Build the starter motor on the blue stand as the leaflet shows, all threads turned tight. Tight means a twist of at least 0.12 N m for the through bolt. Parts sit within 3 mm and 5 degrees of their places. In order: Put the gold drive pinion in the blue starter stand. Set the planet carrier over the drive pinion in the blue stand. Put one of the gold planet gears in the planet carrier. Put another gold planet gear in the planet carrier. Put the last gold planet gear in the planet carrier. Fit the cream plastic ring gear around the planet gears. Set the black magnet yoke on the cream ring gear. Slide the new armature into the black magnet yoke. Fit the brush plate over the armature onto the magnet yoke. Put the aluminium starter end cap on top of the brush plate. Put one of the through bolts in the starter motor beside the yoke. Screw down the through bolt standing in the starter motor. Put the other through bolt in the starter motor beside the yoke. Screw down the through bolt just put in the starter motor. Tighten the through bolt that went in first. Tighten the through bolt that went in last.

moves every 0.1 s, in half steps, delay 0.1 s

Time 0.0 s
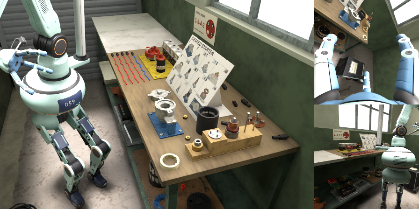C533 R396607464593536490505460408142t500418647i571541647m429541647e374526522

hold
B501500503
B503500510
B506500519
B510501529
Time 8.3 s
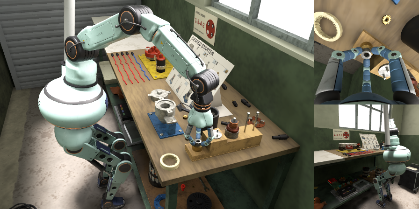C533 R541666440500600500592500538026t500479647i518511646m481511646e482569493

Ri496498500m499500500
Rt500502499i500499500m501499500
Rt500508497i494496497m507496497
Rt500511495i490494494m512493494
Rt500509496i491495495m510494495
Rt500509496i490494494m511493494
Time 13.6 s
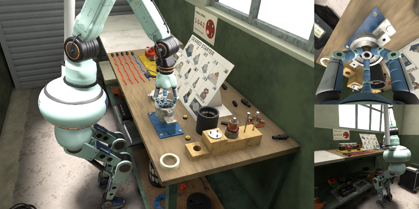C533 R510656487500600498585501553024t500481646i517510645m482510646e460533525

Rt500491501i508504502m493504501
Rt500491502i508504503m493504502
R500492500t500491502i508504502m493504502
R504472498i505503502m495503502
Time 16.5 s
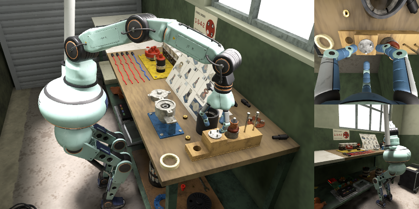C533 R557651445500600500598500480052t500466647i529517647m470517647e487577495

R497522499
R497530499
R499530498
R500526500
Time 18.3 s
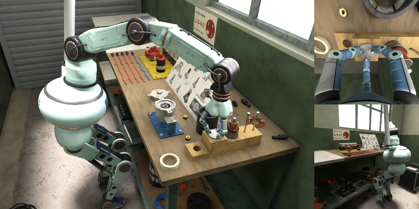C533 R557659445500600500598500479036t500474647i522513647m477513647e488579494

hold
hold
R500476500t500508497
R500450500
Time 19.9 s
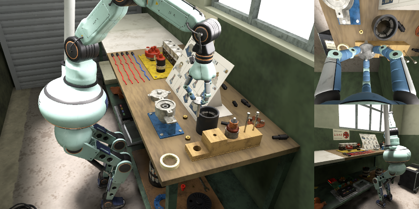C533 R540631462500600500598500480036t500475646i522513647m476513647e472546511

R434494559
R430496560501498502500
R428498561
R429500559
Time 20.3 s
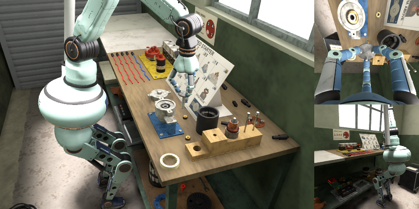C533 R528630473500600500598500480036t500475646i522513647m477513647e461535521

R437504551
R446508543
R465512526
R485514511
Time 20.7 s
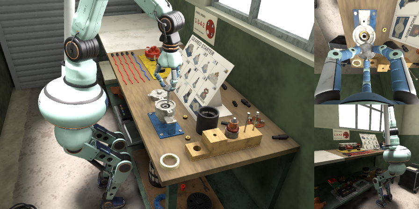C533 R512631486500600500598500481036t500475646i523513647m477514647e450528530

R497512503
R500508500
Rt500507498i486494494
R500500500
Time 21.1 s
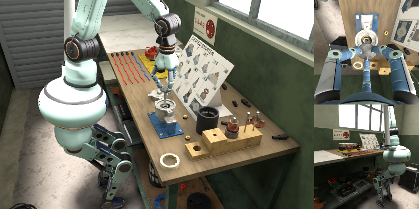C533 R510634488499600500598501481036t500475646i523513647m477514647e450528531

hold
hold
R500506500498500496500
R498512501498502494500
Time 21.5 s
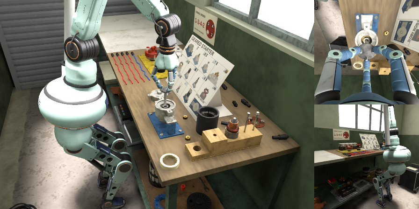C533 R510634488499600500598501481036t500475646i522513647m477514647e450528531

R498512501
R500512500499500498500
R500518500
R500524500
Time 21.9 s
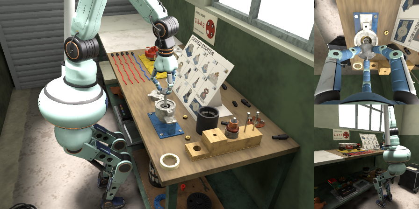C533 R510637488502600499598498480036t500475646i522513647m477514647e450528531

R500530500
R500534500
R500536500i485495494
R500536500
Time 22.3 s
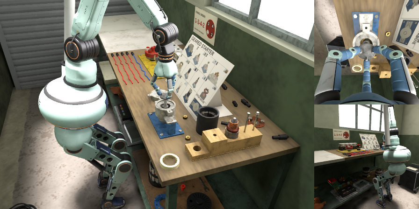C533 R510644488502600499598498480036t500475646i522513647m477514647e453529529

R498534501
R498532501t500508497i488492494m513493494
R500524500
R500516500
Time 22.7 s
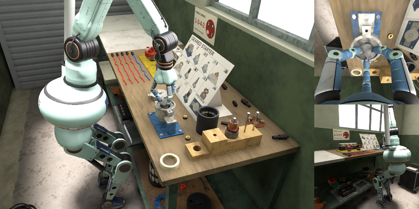C533 R510651488502600499598498480036t500475646i522514647m477513647e456531527

R500508500
R500502500
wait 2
R500500500t500504499i494496498m507497498
Rt500501500i499500500m501500500
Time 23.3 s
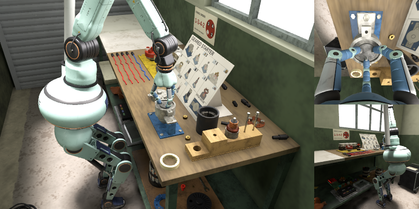C533 R510654488502600499598498480036t500475646i522513647m477513647e458532526

Rt500498500i502501500m498501500
Rt500496500i504502500m496502500
Rt500494500i506503500m495503500
Ri505502499m497502499
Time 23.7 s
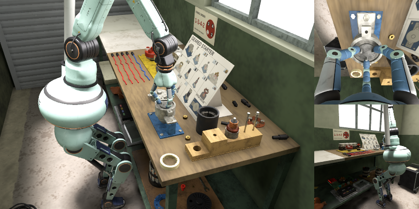C533 R510654488502600499598498480042t500472646i525514647m474515647e458532526

Ri502501499
hold
R501490497500496500500t500505500i496498500m504498500
R503472497503492501500t500505500m508495500
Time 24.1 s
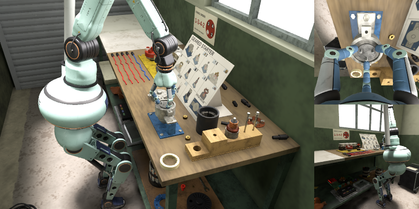C533 R510654488502600499598498480048t500468647i528516646m472516646e458532526

R509462490505482502500t500505500i496498500m504498500
R517466479511466500500t500505500i496498500m504498500
R522474471516454497500t500505500i496498500m503498500
R523482468518452492500i496498500
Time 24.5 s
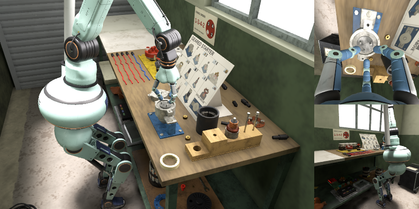C533 R512647485502600504600498495037t500474647i523514646m477513646e457532525

R527488467522454484500t500503499i496497499m505497499
R530490463522456475500t500501500i500499500m501500500
R537498454516458467500i499499500
R547510443508458464500t500499501
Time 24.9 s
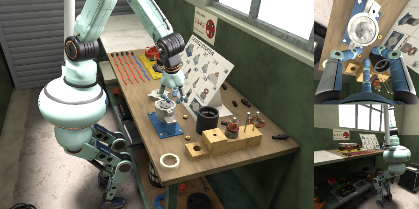C533 R519643477511597523593482532028t500478646i520511646m481511646e460536516

R554532438496456471500
R552560445481452486500
R545578459470448500500
R535582474467448510500
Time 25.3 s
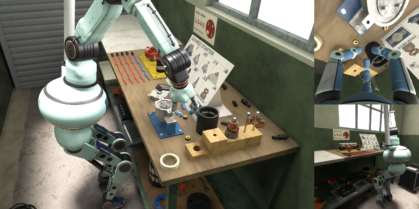C533 R530652465518596523572471563029t500477647i519511646m481511646e467545505

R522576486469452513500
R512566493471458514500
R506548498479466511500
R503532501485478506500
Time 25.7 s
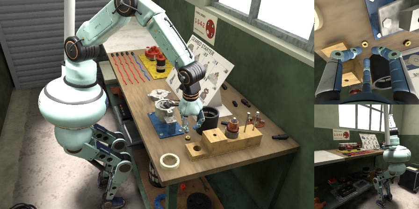C533 R534668461503600506547493588029t500477647i519511646m481512646e478555503

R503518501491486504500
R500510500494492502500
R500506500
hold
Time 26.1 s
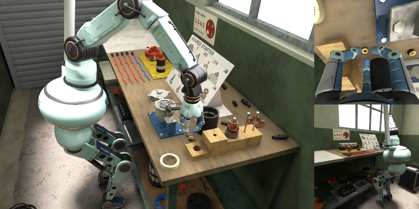C533 R535672461500600500539500592029t500477647i519511646m481512646e480558504

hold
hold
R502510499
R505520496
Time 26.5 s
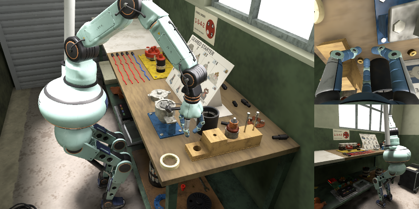C533 R535672461500600500539500592029t500477647i519511646m481512646e480558505

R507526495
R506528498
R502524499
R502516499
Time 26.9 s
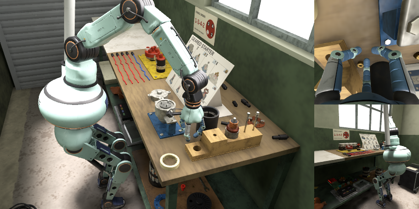C533 R536677460500600500539500592029t500477647i519511646m481512646e482561503

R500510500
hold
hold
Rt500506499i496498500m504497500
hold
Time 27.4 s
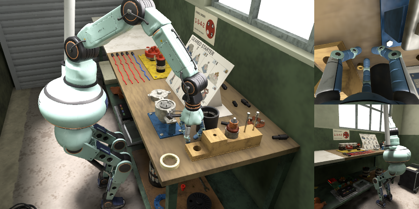C533 R536680460500600500539500592029t500477647i519511646m481512646e483563503

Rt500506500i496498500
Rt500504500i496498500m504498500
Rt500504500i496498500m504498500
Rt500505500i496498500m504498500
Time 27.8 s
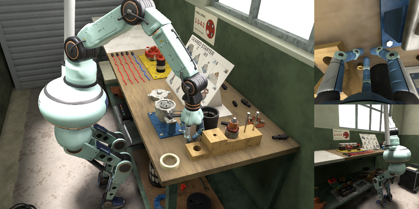C533 R536680460500600500539500592018t500484647i515509646m485509647e483563503

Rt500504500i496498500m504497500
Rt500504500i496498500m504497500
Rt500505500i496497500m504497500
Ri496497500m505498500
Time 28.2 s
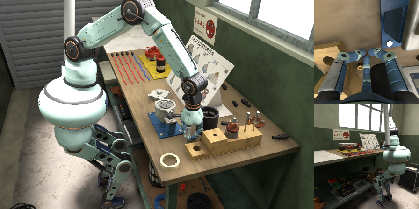C533 R536680460500600500539500592008t500489646i511506647m489506647e483563503

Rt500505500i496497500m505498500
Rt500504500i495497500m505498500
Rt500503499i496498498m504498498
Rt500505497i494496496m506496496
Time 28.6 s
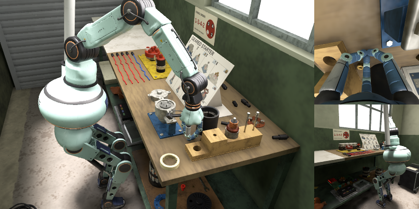C533 R536679460500600500539500592000t500493648i507504648m493504648e483563503

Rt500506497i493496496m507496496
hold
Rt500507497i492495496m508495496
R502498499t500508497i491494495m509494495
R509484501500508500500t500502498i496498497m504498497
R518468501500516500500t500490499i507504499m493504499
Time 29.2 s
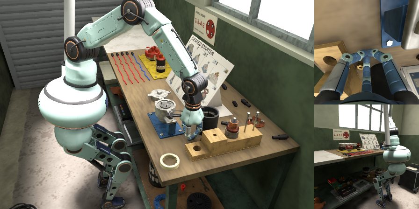C533 R536679460500600500540500592000t500494647i506504647m494504647e483563503

R531466502499522498500t500482500i514508499m486508499
R541476504498522494500t500483500i514508500m486508500
R538486503498518494500t500490500
R527494502498512496500
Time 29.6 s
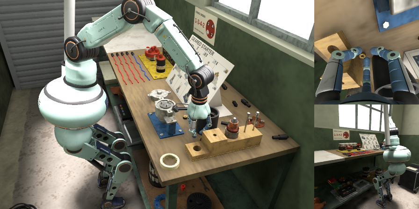C533 R543673461502600499553500585027t500477647i518511646m482511646e483562504

R515498500499508498500
R509500501
hold
R503500501499500498500
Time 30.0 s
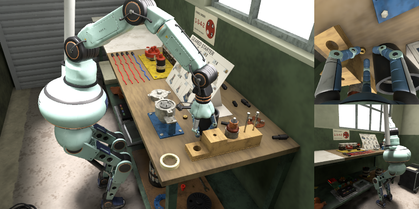C533 R546672461503600498557500582033t500476647i521512647m479512647e485563504

hold
hold
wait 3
R499504498
R499510498
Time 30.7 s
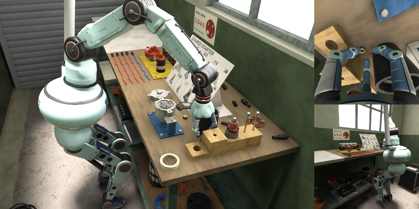C533 R547672461504600498557499582033t500476647i521512647m479512647e485563505

R501518497
R502520499
R502520499
R501520497
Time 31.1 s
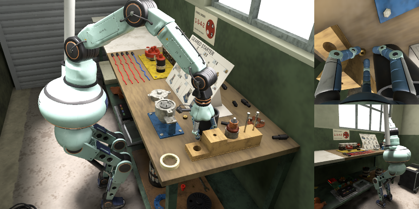C533 R547675461504600498557499582033t500476647i521512647m479512647e486565504

R501516497
R501510497
R501506497
R501504497t500506500i495497500m505497500
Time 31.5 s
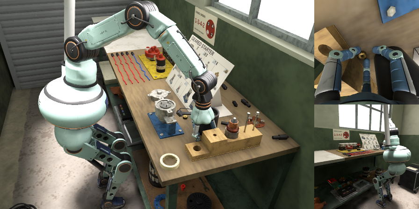C533 R547679460504600498557499582033t500476647i521512647m479512647e487567503

Rt500503499i498499499m502499499
R501502497t500505498i494496497m506496497
Rt500505498i493496497m507496497
R500500500t500504499
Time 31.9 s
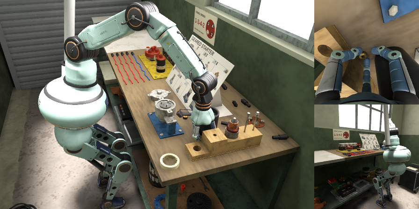C533 R547679460504600498557499582025t500480646i518510646m482510646e487568503

Rt500497501i500500502m496502502
Ri501500503
Ri500500502
Ri497498501
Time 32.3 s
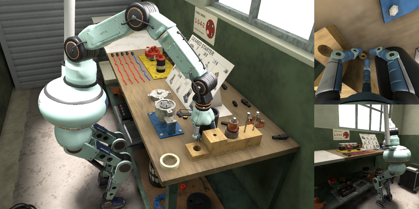C533 R547679460504600498557499582023t500479646i515508646m482511646e487568503

Rt500501500i498499499m503498499
Rt500505499i495497497m507496497
Rm507496497
Rt500504499m505497498
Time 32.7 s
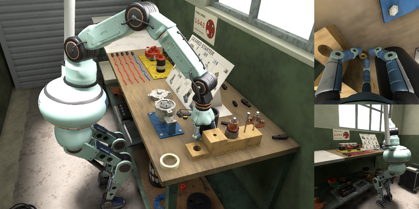C533 R547679460504600498557499582020t500480646i512507646m483510646e487568503

Ri498499499
Rt500503499m503497499
R500498500
R498484501m503496499
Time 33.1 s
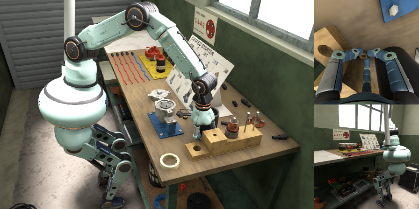C533 R547679460504600498557499582015t500481646i509505644m486510645e487568503

R494468501
R488448503t500503499i499500500
R484430503
R477416503
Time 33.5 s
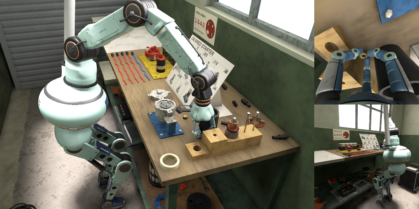C533 R546673460504600498557499582014t500481646i508505643m486509646e484563504

R467408505501502502500
R460408513
R453418522
R440436539
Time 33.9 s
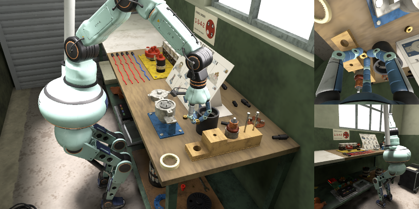C533 R539654462504600498558499581014t500481646i508505644m486509646e476550509

R431456552
R428476561
R431494567499500503500
R433504566t500504499i499499500m503495498
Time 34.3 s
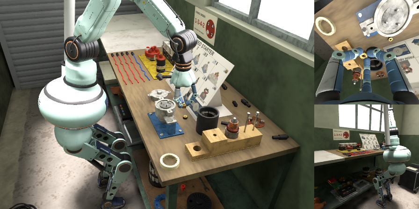C533 R525643472504600498558499581014t500481646i508505644m486509646e463537519

R440508558
R456514540
R474518526
R490516513
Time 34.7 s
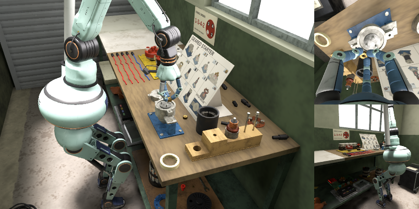C533 R512645484504600497558500581013t500482646i507504644m485509646e455530527

R497512503
hold
hold
R500502500
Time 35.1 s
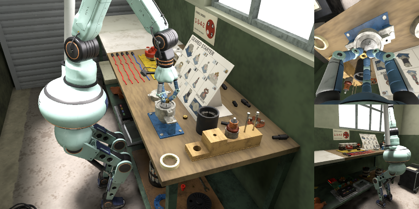C533 R511648486503600497558500581013t500482646i507504644m485509646e455530528

hold
hold
hold
R501504497498500501500
R501508497497500503500
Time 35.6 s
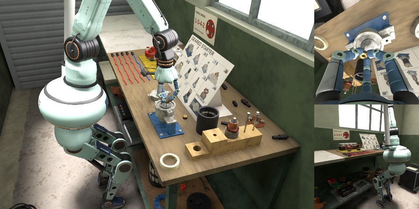C533 R511648486503600497558500581013t500482646i507504644m485509646e455531527

R501510497497500503500
R500512500
R498512501
R500514500
